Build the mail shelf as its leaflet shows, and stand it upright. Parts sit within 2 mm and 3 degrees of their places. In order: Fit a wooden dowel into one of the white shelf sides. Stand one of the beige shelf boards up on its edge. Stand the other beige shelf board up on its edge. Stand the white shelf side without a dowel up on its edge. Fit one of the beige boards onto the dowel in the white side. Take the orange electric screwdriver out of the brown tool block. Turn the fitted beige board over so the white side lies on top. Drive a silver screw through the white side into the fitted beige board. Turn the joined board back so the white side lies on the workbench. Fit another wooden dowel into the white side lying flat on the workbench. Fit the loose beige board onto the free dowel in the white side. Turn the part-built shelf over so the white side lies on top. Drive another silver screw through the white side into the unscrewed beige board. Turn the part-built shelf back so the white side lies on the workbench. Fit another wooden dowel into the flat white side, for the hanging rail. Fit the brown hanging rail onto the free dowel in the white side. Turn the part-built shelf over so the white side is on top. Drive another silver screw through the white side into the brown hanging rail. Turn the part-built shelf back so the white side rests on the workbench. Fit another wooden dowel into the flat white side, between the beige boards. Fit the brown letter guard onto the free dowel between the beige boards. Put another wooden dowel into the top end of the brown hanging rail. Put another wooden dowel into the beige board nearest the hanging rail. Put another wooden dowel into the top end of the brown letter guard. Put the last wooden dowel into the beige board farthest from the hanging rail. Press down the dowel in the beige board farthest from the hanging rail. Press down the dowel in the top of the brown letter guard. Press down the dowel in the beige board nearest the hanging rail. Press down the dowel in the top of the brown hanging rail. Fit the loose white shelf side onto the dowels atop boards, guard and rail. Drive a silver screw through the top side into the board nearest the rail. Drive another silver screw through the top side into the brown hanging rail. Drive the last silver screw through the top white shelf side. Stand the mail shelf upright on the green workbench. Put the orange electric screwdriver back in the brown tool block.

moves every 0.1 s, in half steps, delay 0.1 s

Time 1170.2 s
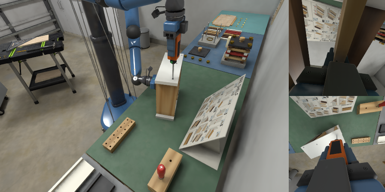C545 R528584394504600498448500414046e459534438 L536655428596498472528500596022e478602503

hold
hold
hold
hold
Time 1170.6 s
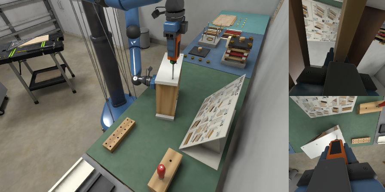C545 R528584394504600498448500414046e459534438 L536655428596498472528500596022e478602503

R501542498
R501542498
R501542498
R501544498
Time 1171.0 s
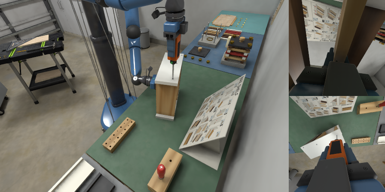C545 R528584394504600498449500414046e459534438 L536655428596498472528500596022e478602503

hold
hold
hold
hold
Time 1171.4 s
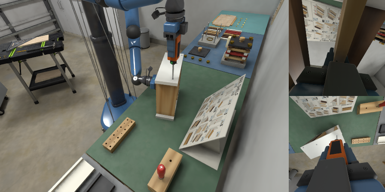C545 R528585394504600498449500414046e459534438 L536655428596498472528500596022e478602503

R501542498
hold
hold
R500518500
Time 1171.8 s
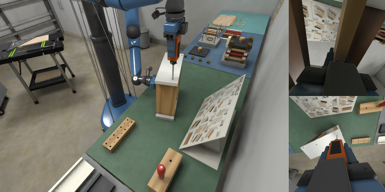C545 R528585394504600498449500414046e459534438 L536655428596498472528500596022e478602503

R498494499
R493472496
R483454490502504501500 L500496500
R457466466501510503500 L500474500503500499500
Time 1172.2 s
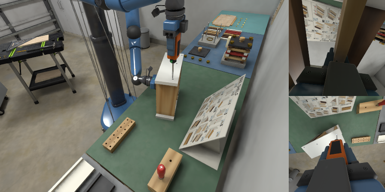C545 R527581394503600498447500415046e458537438 L536655428596498472528500596022e478603505

R430490441502516504500 L498448499508500498500
R414502429504518505500 L496428495521504487500
R410502429504520505500 L492416493532506477500
R409500430502520504500 L493420496538504474500
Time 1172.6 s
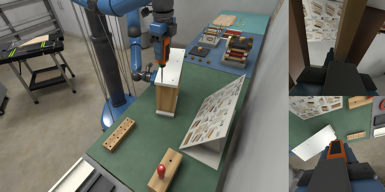C545 R514580382500600500438500421046e452540431 L536647428595499470529487595022e478606514

R408502432501520503500 L493430496540504475500
R408504432500520500500 L494444499540504475500
R408502435500520500500 L496454500540504475500
R408502435499520502500 L496466500542506476500
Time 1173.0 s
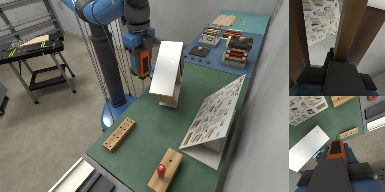C545 R494581366499600502427501432046e442544421 L535634426593493465527448581022e478608521

R407502434497520501500 L496478500544508477500
R407502437497518498500 L495492501544508477500
R412500441497518498500 L492502502543506479500
R427500455497516498500 L491514504542508480500
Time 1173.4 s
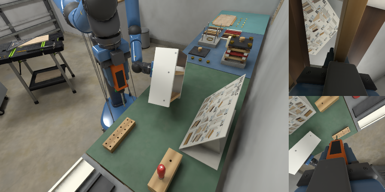C545 R474582350500600501417500444046e431546414 L535631425590492456519418554022e478608527

R448498470497510498500 L494524503543510481500
R475498488 L494538506543508481500
R493494500 L493546508541508482500
R500494504 L494542506531506486500
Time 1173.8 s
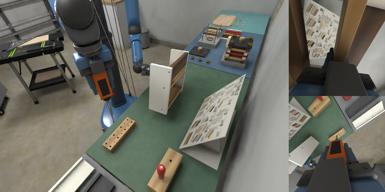C545 R463583342501600500413500451046e425546410 L533640426585497447505401514022e478609530

L497534505520502493500
L496526502509500496500
R495496504500502500500 L495522501
L496508502
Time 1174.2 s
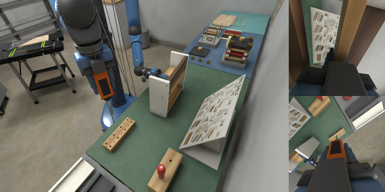C545 R463583342500600499413500451046e425546410 L533648426584501445501400499022e478609528

L496498502
hold
hold
hold
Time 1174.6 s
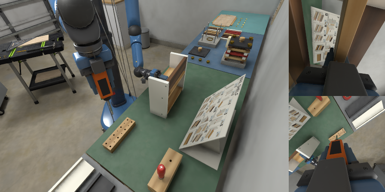C545 R463583342500600499413500452046e425546410 L533650426584500445500400500022e478608526

hold
R495494504
hold
R497494505
hold
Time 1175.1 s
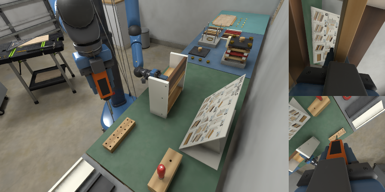C545 R463583342500600499413500451046e425547410 L533650426584500445500400500022e478608527

hold
L499496502
L500500500500500500518
hold
hold
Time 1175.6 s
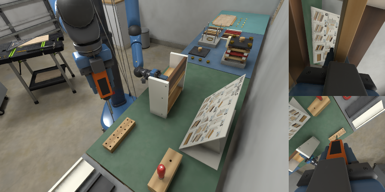C545 R463583343500600499413500451046e425547410 L533650426584500445500400500022e478608526

hold
hold
hold
hold
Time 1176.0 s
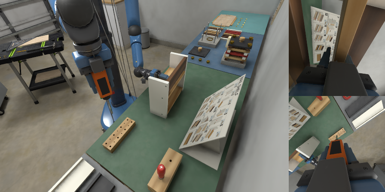C545 R463583343500600499413500451046e425547410 L533650426584500445500400500040e478608526

hold
hold
hold
hold
hold
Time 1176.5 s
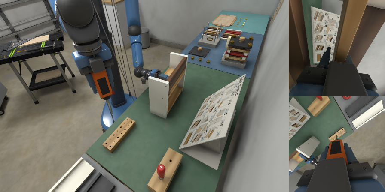C545 R463583343500600499413500451046e425547410 L533650426584500445500400500040e478608526

L499498502
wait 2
R493510505500480500500 L476498518
R487526506500460500500 L450500534
R481538509502448501500 L436500542
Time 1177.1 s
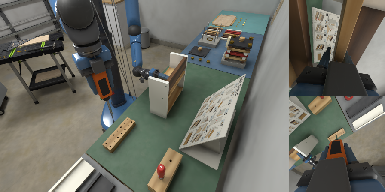C545 R462585343500600500418500442046e425548410 L529650428584500445500400500040e478609528

R478542510502440501500 L434498549500500500500
R478546510502436501500 L448500562501498498500
R478546510502434501500 L467502576505496496500
R480546511500434500500 L495504592507494492500
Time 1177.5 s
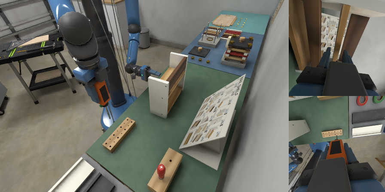C545 R457595345500600501453501412046e422556412 L516650440584500446499400499040e477609539

R480546511500436500500 L517504602507492492500
R480546511500436500500 L524504606510490492500
R478544510500434500500 L524504606510490492500
R478544510500434500500 L523504608510492492500
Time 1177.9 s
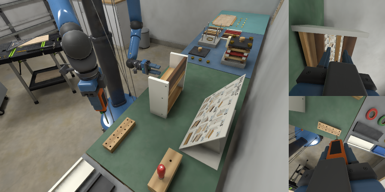C545 R452606347499600501502501400046e418565416 L519651463587499451494401492040e480608555

R478542510500438500500 L524502606510492492500
R483534509500450500500 L523502604510492494500
R489524507500466500500 L520502597510492494500
R495510504500482500500 L516502576507492495500
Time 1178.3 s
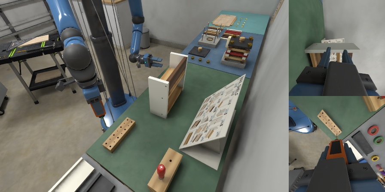C545 R448615349499600501543501410046e415571419 L524652486590498456490402483040e484603571

L513502554505494496500
R500496500 L507500527
L502500508
hold
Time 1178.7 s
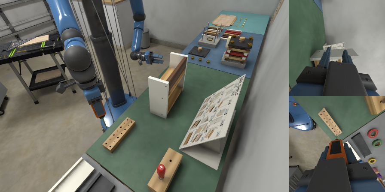C545 R448616349499600501547501412046e415572420 L527652496591497459488403480040e486600578

hold
hold
hold
R502496501
R503496499
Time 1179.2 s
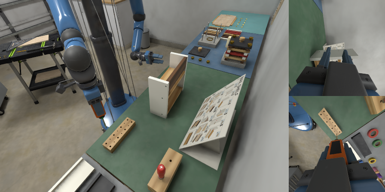C545 R448616349499600501547501412046e415572420 L527652496591497459488403480040e486600578

hold
R500498500
hold
hold
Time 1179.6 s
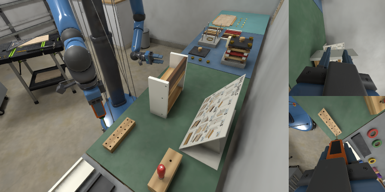C545 R448617349499600501547501412046e415572419 L527652496591497459488403480040e486600578

B501499502
B506494509
B512488519
L500500496502500501500 B518482528
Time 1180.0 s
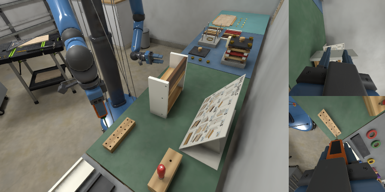C545 R450616349499600501548501412046e416572418 L527652497592497460488403480040e485600577

L498500492 B524477536
B529473543
B532470549
B534469552
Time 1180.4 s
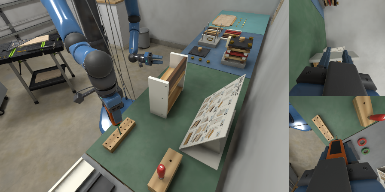C545 R469616337499600501559501419046e424572405 L526652494596498472491403478040e476600570

B535468554
B535468554
B534469552
B531471549
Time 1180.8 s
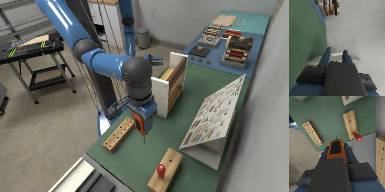C545 R493616328499600501570501429046e441572386 L526652491599498486495403477040e465600558

B528474543
B523478537
B518483528
B512488519
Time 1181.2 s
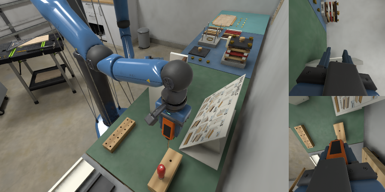C545 R518617322498600501580502440046e457572373 L527652488600498501498403476040e457600547

B506494510
hold
hold
hold
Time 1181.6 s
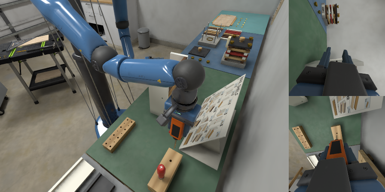C545 R523617322498600501581502442046e461572370 L527652488600498504499403476040e455600544

hold
hold
B500500500
R500504500 L500504500
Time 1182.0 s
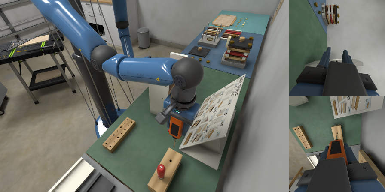C545 R522616322499600500581501442046e461572371 L527652489600498504499403476040e455600544

R499514502e500518500 L499518502e500518500
R498530503e500536500 L498534503e500536500
R499542502e500544500 L499544502e501544498
R500546500e500542500 L500548500e500544496
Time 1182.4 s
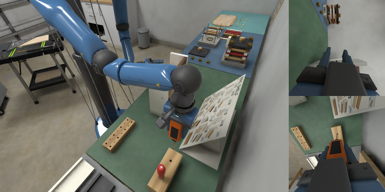C545 R522622322499600500581501442046e461576371 L527658489600498504499403476040e455604544

R500542500e500540500 L501546498e500542496
R500532500e500538500 L500534500e499538502
R500516500e501530498 L499518502e499528509
R499500502
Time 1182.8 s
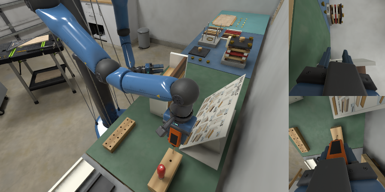C545 R522631322498600501581502442046e461585371 L527667489600498504499403476040e455613543

hold
hold
hold
R498500499
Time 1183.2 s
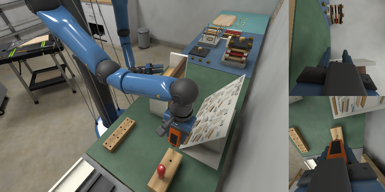C545 R522631322499600500581501442046e461587371 L527667489600498504499403476040e454615544

R493508492500498500500
R487516486499496497500
R485518486499496497500
R486512487498496499500
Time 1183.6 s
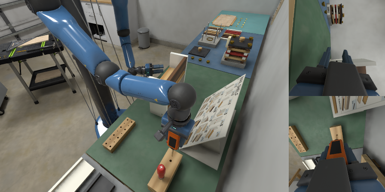C545 R521634320500600500582501443046e460588370 L527667489600498504499403476040e454615544

R492506493
hold
L500500500
hold
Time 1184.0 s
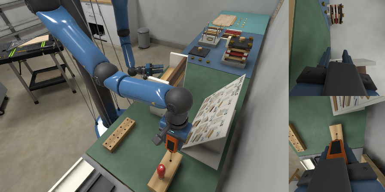C545 R519636319500600500583500444046e459589370 L527667489600498504499403476040e454615544

R499498502
R499508502
R499518502501500498500
R500520500
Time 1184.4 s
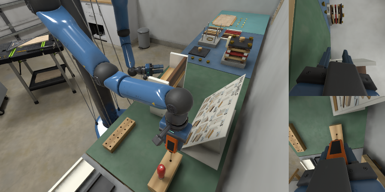C545 R519637319500600500583500444046e459589370 L527667489600498504499403476040e454615544

R500516500
R500512500
R499510502
R499504502
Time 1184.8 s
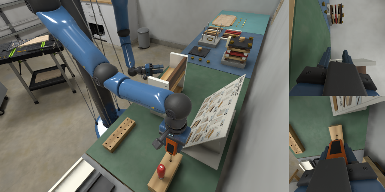C545 R519641319500600500583500444046e458589370 L527667489600498504499403476040e454615544

hold
hold
R500520500
R500544500
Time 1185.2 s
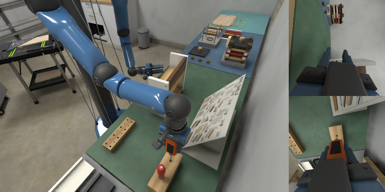C545 R520643319500600500583500444046e458590370 L527667489600498504499403476040e454615544

R499550502
R502544501
R502534501
R499524502500500500520
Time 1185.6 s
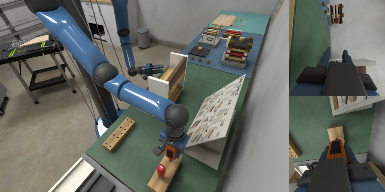C545 R520654319500600500583500444046e458590370 L527667489600498504499403476040e454615544

R499510502
R499500502
hold
hold
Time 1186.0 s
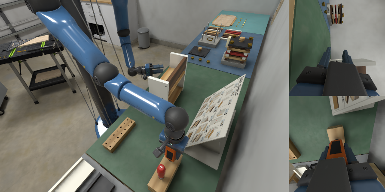C545 R519656319500600500583500444048e458589370 L527667489600498504499403476040e454615544

hold
hold
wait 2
R500500500
R501500498
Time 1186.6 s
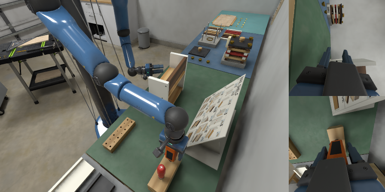C545 R519656319500600500583500444066e458589370 L527667489600498504499403476040e454615544

R499500497
hold
R500500500
hold
R500494500
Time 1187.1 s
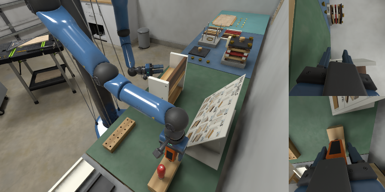C545 R519657319500600500583500444066e458589370 L527667489600498504499403476040e454615544

R500470500
R500442500
R500420500
R499410502
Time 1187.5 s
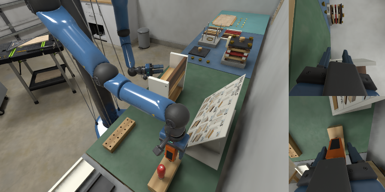C545 R520650319500600500583500444066e458589370 L527667489600498504499403476040e454615544

R499422502
R500446500
R500474500
hold
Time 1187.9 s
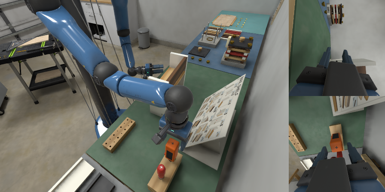C545 R520633319500600500583500444066e459588369 L527667489600498504499403476040e454615544

R500500500
hold
hold
hold
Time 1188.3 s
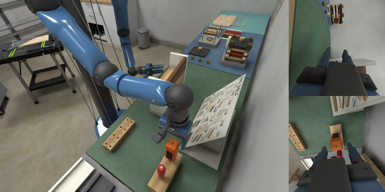C545 R520633319500600500583500444066e459588369 L527667489600498504499403476040e454615544

hold
hold
hold
hold
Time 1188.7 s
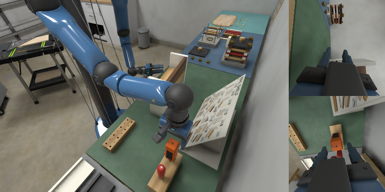C545 R520633319500600500583500444066e459588369 L527667489600498504499403476040e454615544

hold
hold
hold
hold
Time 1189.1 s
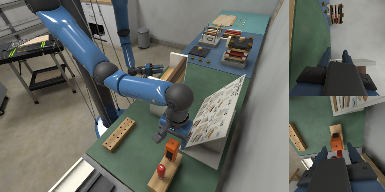C545 R520633319500600500583500444066e459588369 L527667489600498504499403476040e454615544

done
